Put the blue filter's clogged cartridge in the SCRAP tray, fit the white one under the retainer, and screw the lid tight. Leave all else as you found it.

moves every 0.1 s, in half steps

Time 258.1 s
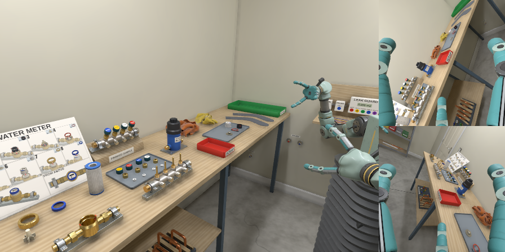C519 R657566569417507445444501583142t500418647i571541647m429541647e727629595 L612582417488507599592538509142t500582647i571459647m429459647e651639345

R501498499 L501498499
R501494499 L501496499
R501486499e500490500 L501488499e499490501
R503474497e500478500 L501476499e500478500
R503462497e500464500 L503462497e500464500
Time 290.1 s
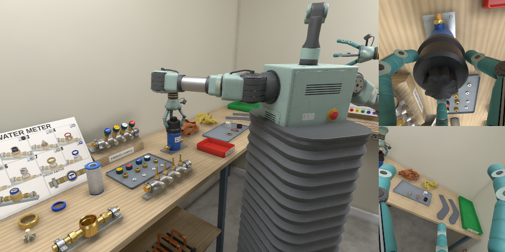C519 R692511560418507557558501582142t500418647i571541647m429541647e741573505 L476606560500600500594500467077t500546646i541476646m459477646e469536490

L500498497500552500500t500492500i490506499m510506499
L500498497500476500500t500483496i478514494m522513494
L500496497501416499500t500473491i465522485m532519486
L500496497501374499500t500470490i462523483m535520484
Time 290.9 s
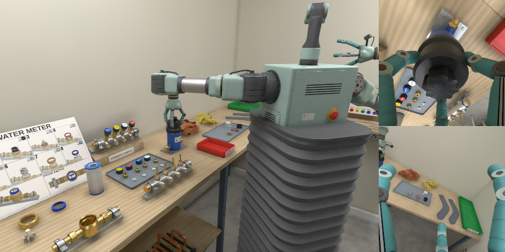C519 R692511560418507557558501582142t500418647i571541647m429541647e741573505 L476606560500600500586500550069t500542646i538478646m465480646e469539490

L497494497500340500500
L496494496500340500500
L496494496500340500500
L496494496500342500500
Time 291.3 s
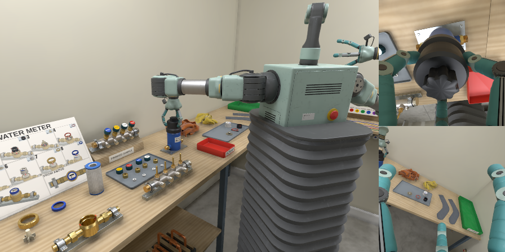C519 R692511560418507557558501582142t500418647i571541647m429541647e741573505 L476606561500600500522500598069t500543646i538478646m465480646e469541490

L496494493500342500500
L496492493500342500500
L496492493500340500500
L496492493500340500500
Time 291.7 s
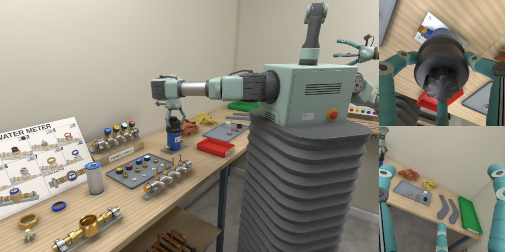C519 R692511560418507557558501582142t500418647i571541647m429541647e741573504 L476606561500600500444500583069t500543646i537478646m464481646e470544490

L497492491500340500500
L497492491500342500500
L497492491500342500500i465523484m536517484
L499492490501342499500
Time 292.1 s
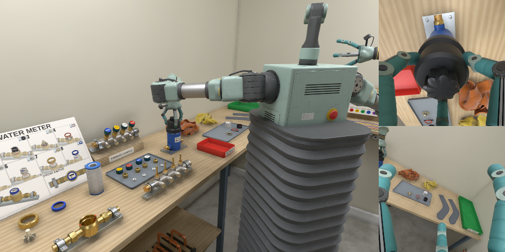C519 R692511560418507557558501582142t500418647i571541647m429541647e741573505 L476606561500600500401500516069t500542646i537477646m464480646e470547490

L499492490500340500500
L499490490500340500500
L500490492500340500500
L500490492500342500500
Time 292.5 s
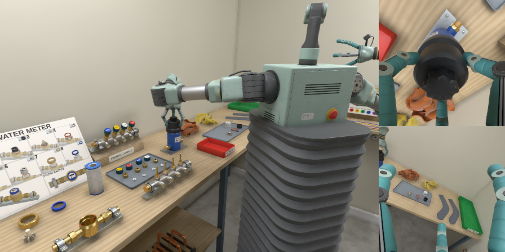C519 R692511560418507557558501582142t500418647i571541647m429541647e741573505 L476606561500600500421500439069t500542646i537477646m464480646e470550489

L502490490500350500500i465525484
L503490492500386500500
hold
hold
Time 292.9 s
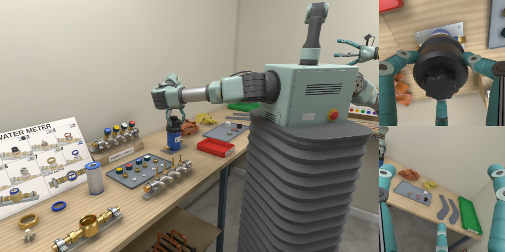C519 R692511559418507557558501582142t500418647i571541647m429541647e741573505 L476605560500600500467500405069t500542646i538478646m465479646e471553489

L499500501
hold
hold
L500482497i463523483m533519485
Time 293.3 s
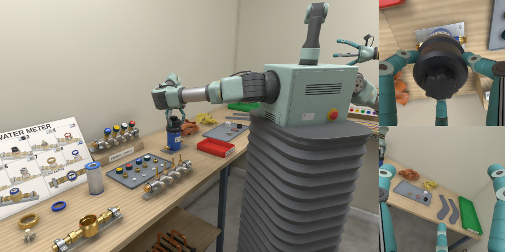C519 R692511560418507557558501582142t500418647i571541647m429541647e741573505 L476605560500600500470500405068t500542646i539478646m466479646e471553490

L500462494
L500434494
L503416494
L514410483501504499500
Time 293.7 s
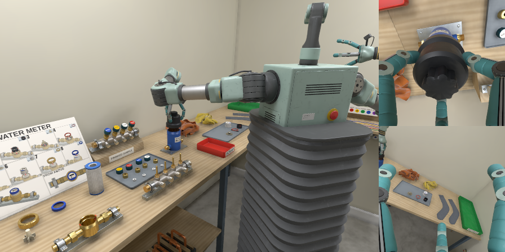C519 R692511560418507557558501582142t500418647i571541647m429541647e741573505 L476596560500600500470500405068t500542646i538478646m465479646e470550490

L531416466501508499500
L556430443500514500500
L576448420500520500500
L593466403500526500500
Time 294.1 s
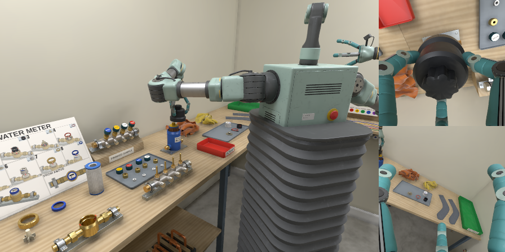C519 R692511560418507557558501582142t500418647i571541647m429541647e741573505 L484586552499600501463501407068t500542646i538478646m465479646e468544486

L601482395499532499500
L604500392499538499500
L601520395499544499500
L593548403499546499500
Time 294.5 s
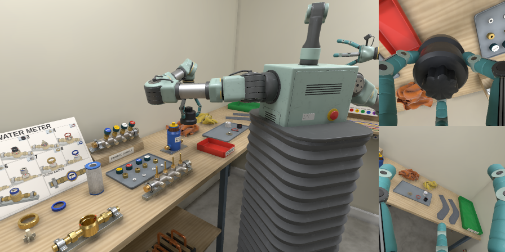C519 R692511560418507557558501582142t500418647i571541647m429541647e741573505 L499586536499600501445501416068t500542646i538478646m465479646e466545477

L583578413499548499500
L566604430499546499500
L551624444499544499500
L537634461499540499500
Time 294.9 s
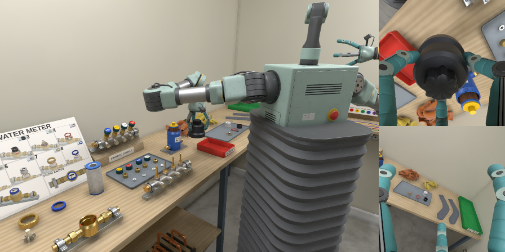C519 R692511560418507557558501582142t500418647i571541647m429541647e741573505 L509602526500600500427500432068t500542646i538478646m465479646e465551471

L527640471499534499500
L517638480500528500500
L511634486500522500500
L506614492
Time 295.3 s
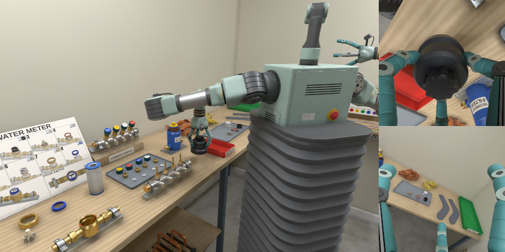C519 R692511560418507557558501582142t500418647i571541647m429541647e741573505 L511623523500600500418500443068t500542646i538478646m465479646e467560469

L503594494501510499500
L501570496
L500550497
L500530497
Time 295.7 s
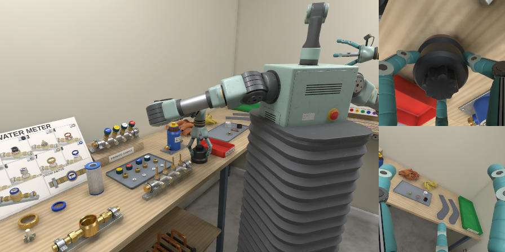C519 R692511560418507557558501582142t500418647i571541647m429541647e741573505 L512634523501600500416501446068t500542646i538478646m465479646e468566468

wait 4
Lt500478494i471518489m526515491
Lt500492498i489507498m509505498
Lt500501500i501500500m499500500
Lt500502500i501499500m498499500
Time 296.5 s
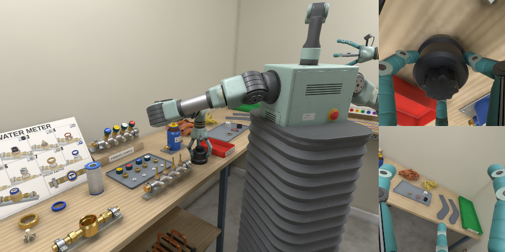C519 R692511560418507557558501582142t500418647i571541647m429541647e741573505 L512635523501600500416501446072t500544646i540477646m464479646e468566468

Lt500503500i502499500m498498500
Lt500504500i503498500m497498500
Lt500506500i505497500m493496500
Li504498500
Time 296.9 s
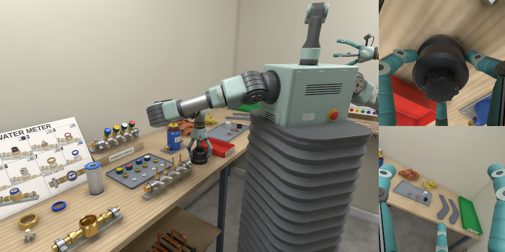C519 R692511560418507557558501582142t500418647i571541647m429541647e741573505 L512636523501600500416501446082t500549646i544475646m459476646e468567467

Li501500500
Lm498500500
L499494499
L499480499t500500501m500500501
L499460499t500495501i496502501m504502501
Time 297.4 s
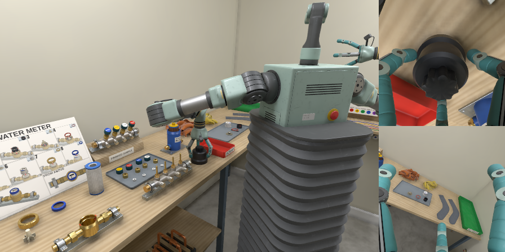C519 R692511560418507557558501582142t500418647i571541647m429541647e741573505 L512635523501600500416501446085t500551646i544475646m456475646e468566467

L500432497t500488500i489506500m511506500
L500408497500498500500t500488500
L499384499500494500500t500488500i498501500m510506500
L494366503501488501500t500495499i493505499m507504499
